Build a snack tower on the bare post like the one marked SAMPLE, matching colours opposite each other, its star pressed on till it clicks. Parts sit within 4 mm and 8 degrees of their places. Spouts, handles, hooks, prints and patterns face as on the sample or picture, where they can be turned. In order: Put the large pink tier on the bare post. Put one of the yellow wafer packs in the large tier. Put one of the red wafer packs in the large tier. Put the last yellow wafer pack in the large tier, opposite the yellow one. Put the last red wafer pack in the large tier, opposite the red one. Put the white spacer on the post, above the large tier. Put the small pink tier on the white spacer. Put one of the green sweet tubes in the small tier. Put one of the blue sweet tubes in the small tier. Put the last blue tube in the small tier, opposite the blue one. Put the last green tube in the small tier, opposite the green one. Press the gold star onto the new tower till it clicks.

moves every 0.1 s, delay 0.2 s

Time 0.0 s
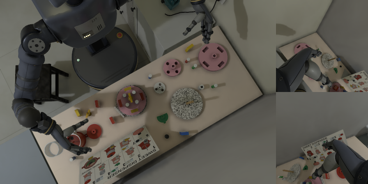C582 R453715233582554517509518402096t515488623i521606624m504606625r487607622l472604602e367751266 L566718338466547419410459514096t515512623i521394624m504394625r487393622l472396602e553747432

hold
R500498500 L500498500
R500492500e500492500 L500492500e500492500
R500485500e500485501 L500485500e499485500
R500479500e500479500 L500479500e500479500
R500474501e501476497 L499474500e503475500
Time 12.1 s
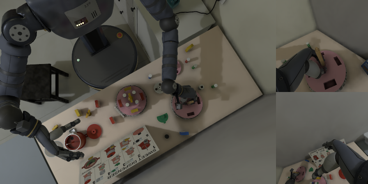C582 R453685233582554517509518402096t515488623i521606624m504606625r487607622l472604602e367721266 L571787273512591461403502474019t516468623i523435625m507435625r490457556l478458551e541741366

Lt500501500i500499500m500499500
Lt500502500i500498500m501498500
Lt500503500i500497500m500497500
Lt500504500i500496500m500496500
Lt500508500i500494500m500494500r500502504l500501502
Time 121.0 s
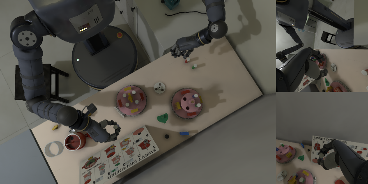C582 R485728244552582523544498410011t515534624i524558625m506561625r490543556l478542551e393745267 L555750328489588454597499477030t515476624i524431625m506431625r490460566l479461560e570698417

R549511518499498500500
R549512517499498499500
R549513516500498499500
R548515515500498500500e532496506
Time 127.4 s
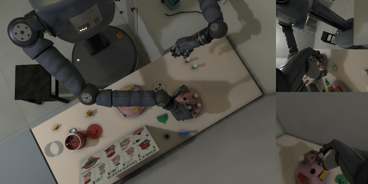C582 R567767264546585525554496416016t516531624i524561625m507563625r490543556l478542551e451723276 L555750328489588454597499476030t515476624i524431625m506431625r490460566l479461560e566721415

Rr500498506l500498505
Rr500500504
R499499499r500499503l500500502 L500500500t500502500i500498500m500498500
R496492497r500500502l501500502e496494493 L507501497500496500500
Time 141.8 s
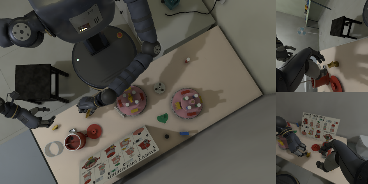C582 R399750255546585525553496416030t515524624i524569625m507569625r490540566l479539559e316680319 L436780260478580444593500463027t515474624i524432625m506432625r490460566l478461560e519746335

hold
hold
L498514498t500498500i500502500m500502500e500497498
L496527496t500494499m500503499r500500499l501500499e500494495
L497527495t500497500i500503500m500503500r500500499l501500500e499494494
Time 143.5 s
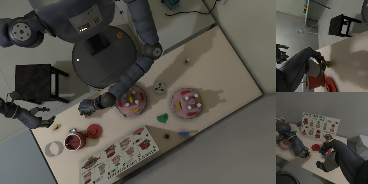C582 R399750255546585525553496416030t515524624i524569625m507569625r490540566l479539559e316680319 L435787258478580444593500463005t516461622i524441624m506441623r490460561l479460555e521740330

hold
L500499500r500499498l500499498
hold
hold
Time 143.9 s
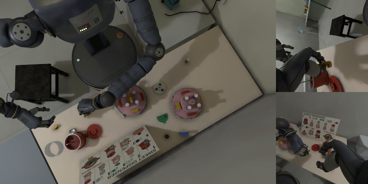C582 R399750255546585525553496416030t515524624i524569625m507569625r490540566l479539559e316680319 L435781258478580444593500463004t516461622i523441625m508442624r490460558l479460553e523737329

Lr499499499l500499499
L502492501499499500500
L506478501499497500500
L513468501500493500500
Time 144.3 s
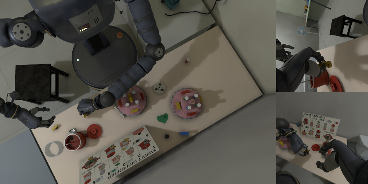C582 R399750255546585525553496416030t515524624i524569625m507569625r490540566l479539559e316680319 L435780258478580444593500464004t516461622i523441625m508442624r490458556l478458551e524736329

L521464503501487500500
L526464504500482501500
L530467504500481501500
L532471504500481501500
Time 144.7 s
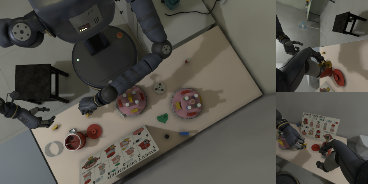C582 R399750255546585525553496416030t515524624i524569625m507569625r490540566l479539559e316680319 L442767259487580442597500477004t516461622i523441625m508442624r490458556l478458551e530731329

L535474504500481501500
L536477504501481500500
L537478504501481500500
L538479504500481500500
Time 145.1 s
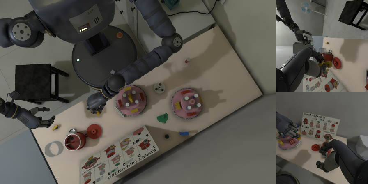C582 R399750255546585525553496416030t515524624i524569625m507569625r490540566l479539559e316680319 L457755261503580440600501506004t516461622i523441625m508442624r490458556l478458551e541728335

L540482504500481500500
L540484504500481501500
L540485504500481501500
L541486504500481500500
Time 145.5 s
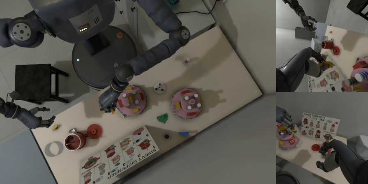C582 R399750255546585525553496416030t515524624i524569625m507569625r490540566l479539559e316680319 L477746263521580444593502537004t516461622i523441625m508442624r490458556l478458551e551725344

L542488504500481500500
L542490504500481500500
L543492504500481500500
L543493504500481500500
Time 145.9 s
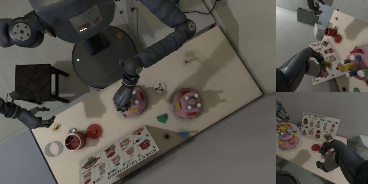C582 R399750255546585525553496416030t515524624i524569625m507569625r490540566l479539559e316680319 L496740265535580452578503562004t516461622i523441625m508442624r490458556l478458551e557723351

L543494504500481500500
L543496504500481500500
L544498503500481500500
L544499503500481500500
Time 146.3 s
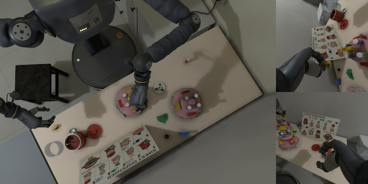C582 R399750255546585525553496416030t515524624i524569625m507569625r490540566l479539559e316680319 L513738267546580462560503580004t516461622i523441625m508442624r490458556l478458551e560723356

L544501504500481500500
L544503504500481500500
L544504503500481499500e505497510
L543506503499481499500t502472486m497515492r500499500e504497508
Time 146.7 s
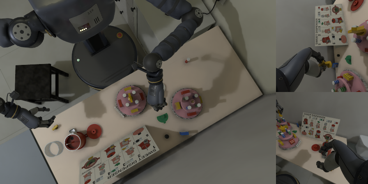C582 R399750255546585525553496416030t515524624i524569625m507569625r490540566l479539559e316680319 L535738269555581479532504595004t516461622i523441625m508442624r490458556l478458551e564722363

L543508503499481500500
L543511503500481500500
L543513503500481500500m502513493
L539515503500484500500
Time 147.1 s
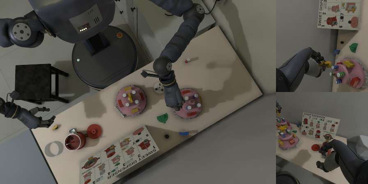C582 R399750255546585525553496416030t515524624i524569625m507569625r490540566l479539559e316680319 L554742271559581495503504600004t516461622i522441625m503443624r490457556l478458551e565722366

L533516503500489500500
L525517502499494499500t502472486m499515492
L516517502499497499500
L509513501
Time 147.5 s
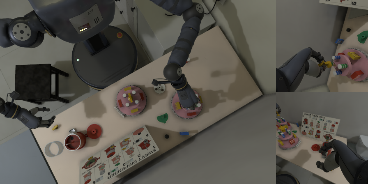C582 R399750255546585525553496416030t515524624i524569625m507569625r490540566l479539559e316680319 L569749273559581505485505599004t516461622i523441625m506442624r490457556l478458551e565724369

L503506500
hold
hold
hold
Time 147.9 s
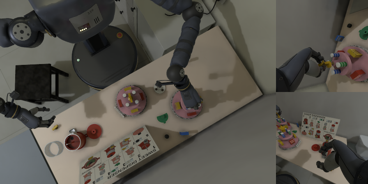C582 R399750255546585525553496416030t515524624i524569625m507569625r490540566l479539559e316680319 L571752273559581505484505599004t516461622i523441625m505442624r490457556l478458551e565725370

L500501499501502501500
L499502498501503502500
L499502499
L500502500500501500500
L500503500
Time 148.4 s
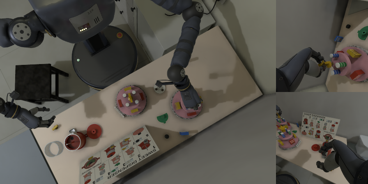C582 R399750255546585525553496416030t515524624i524569625m507569625r490540566l479539559e316680319 L571753273558582505487504599004t516461622i523441625m505442624r490457556l478458551e565725370

L500504500
L500505500
L500504500t501473486m500514493
hold
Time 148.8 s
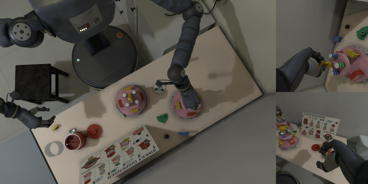C582 R399750255546585525553496416030t515524624i524569625m507569625r490540566l479539559e316680319 L571754273558581504487504599004t516461622i523441625m505442624r490457556l478458551e565726370

hold
hold
L499504500499499499500
L499508500499498498500
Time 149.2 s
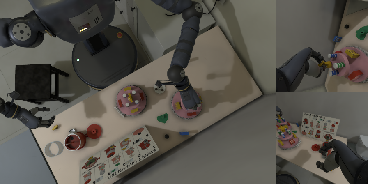C582 R399750255546585525553496416030t515524624i524569625m507569625r490540566l479539559e316680319 L571755273558581504487504599004t515461622i523441625m506442624r490457556l478458551e565726370

L499510500499498499500
L499514500
L500518501
L500521501
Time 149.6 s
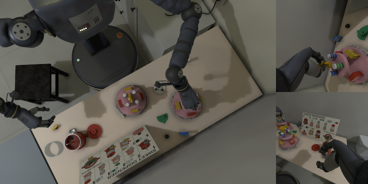C582 R399750255546585525553496416030t515524624i524569625m507569625r490540566l479539559e316680319 L571756272560580504485507599004t514461622i522442625m506442624r490457556l478458551e564728370

L501519501t506472485m500515492
L501515501
L501510501e501497500
L500505501
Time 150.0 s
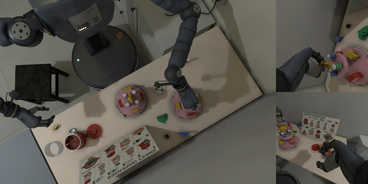C582 R399750256546585525553496416030t515524624i524569625m507569625r490540566l479539559e316680319 L571757272560580503485508599004t514461622i522442625m507442624r490457556l478458551e564728371

L500500501
L499497501
hold
hold
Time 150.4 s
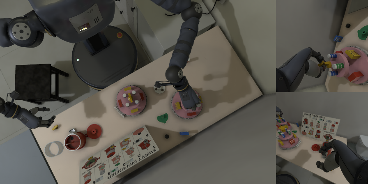C582 R399750255546585525553496416030t515524624i524569625m507569625r490540566l479539559e316680319 L571756272559580504485506599004t516461622i523442625m509442624r490457556l478458551e564726370

L498498500
hold
Lt501478490i498512495m497511494
Lt500492497i499504498m499504498
Lt500501500i500499500m500499500
Lt500502500i500498500m501498500
Lt500503500i500497500m501497500
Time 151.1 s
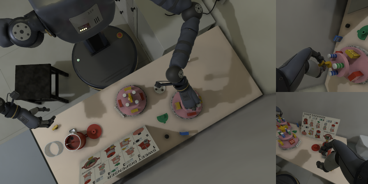C582 R399750255546585525553496416030t515524624i524569625m507569625r490540566l479539559e316680319 L571756273559580505485505599006t516462622i523441625m508441624r490457556l478458551e564726370

Lt500503500i500496500m501497500
Lt500503500i500498500
Lt500504501i500498500m499497500r500500503l500502504
L501498500t499505501r500501504l500501503
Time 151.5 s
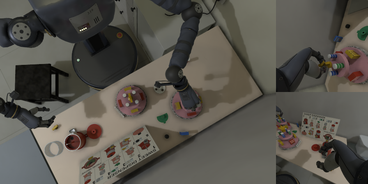C582 R399750255546585525553496416030t515524624i524569625m507569625r490540566l479539559e316680319 L571755272559581504485506599014t516466622i523437625m510437625r490457556l478458551e564726370

L502490501t499504502m498498501r500502507l501502506
L502479501i501499501m498499501r500501504l500500503
L503468501t500502501r500499503l500500503
L504461501t500501500r500500502l500500502
